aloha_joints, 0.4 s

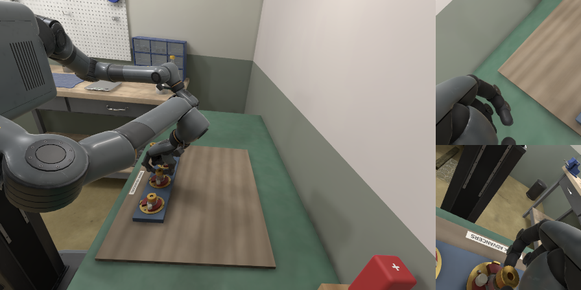R joints 58 22 -63 85 98 -93 -91, 433 50 61, -1 0 -100, -94 34 1, 11, tips 17 27 108, 25 64 109, 6 45 64, -14 43 57. L joints -11 59 2 119 56 -60 4, 499 387 109, 0 0 -100, -96 29 0, 5, tips 17 -31 107, 25 -62 109, 6 -43 74, -13 -40 67. Torso joints 743. Base. Camera 558 -513 512, 8 86 -51, 99 -4 10
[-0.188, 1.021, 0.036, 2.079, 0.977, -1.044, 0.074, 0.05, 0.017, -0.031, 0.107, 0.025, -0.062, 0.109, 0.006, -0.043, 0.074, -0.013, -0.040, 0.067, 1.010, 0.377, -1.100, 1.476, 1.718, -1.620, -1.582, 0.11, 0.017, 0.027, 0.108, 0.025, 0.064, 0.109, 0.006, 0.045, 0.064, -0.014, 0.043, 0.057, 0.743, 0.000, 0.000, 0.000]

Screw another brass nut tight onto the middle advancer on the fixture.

[-0.190, 1.021, 0.038, 2.080, 0.978, -1.044, 0.073, 0.05, 0.017, -0.031, 0.108, 0.025, -0.061, 0.109, 0.006, -0.043, 0.075, -0.013, -0.040, 0.067, 1.004, 0.369, -1.107, 1.461, 1.708, -1.613, -1.594, 0.00, 0.018, 0.030, 0.106, 0.025, 0.058, 0.107, 0.006, 0.045, 0.064, -0.013, 0.043, 0.056, 0.743, 0.000, 0.000, 0.000]
